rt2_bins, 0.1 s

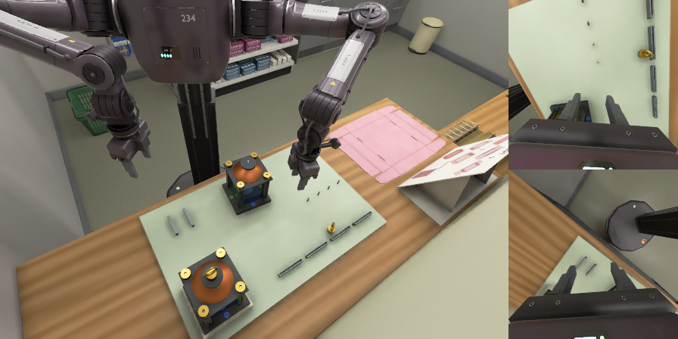R 390 -123 237, 0 0 -100, -94 33 0, 65. L 409 343 147, 0 0 -100, 99 12 0, 47. Base. Camera 888 112 818, -62 11 -78, 10 99 6

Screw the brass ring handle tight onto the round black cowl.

0 128 128 128 128 128 128 105 143 141 124 128 128 162 145 128 128 128
